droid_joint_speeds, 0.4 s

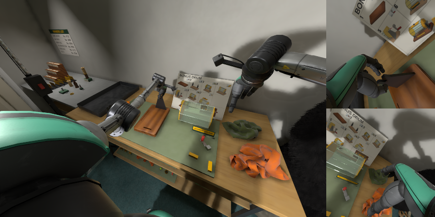R joints 100 20 -86 90 -117 84 -110, 545 18 350, 0 0 -100, 100 0 0, 96, tips 15 -12 123, 21 106 124, 4 106 125, -13 107 122, -28 104 102. L joints 58 26 -15 41 11 -59 -3, 675 476 158, -5 30 -95, -99 -17 0, 30, tips 15 -24 125, 24 -69 125, 6 -69 126, -10 -40 66, -22 -39 60. Torso joints 339. Base. Head 34 36. Camera 91 49 608, 64 45 -62, 56 -83 -2

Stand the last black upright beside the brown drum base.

[0.00, 0.00, 0.00, 0.00, 0.00, 0.00, 0.00, 0.00, 0.000, 0.000, 0.000, 0.000, 0.000, 0.000, 0.000, 0.000, 0.000, 0.000, 0.000, 0.000, 0.000, 0.000, 0.000, 0.07, 0.03, 0.01, 0.10, 0.01, -0.17, -0.03, 0.68, 0.000, 0.000, 0.000, 0.000, 0.000, 0.000, 0.000, 0.000, 0.000, 0.000, 0.000, 0.000, 0.000, 0.000, 0.000, 0.000, 0.000, 0.000, 0.000, 0.00, 0.00]
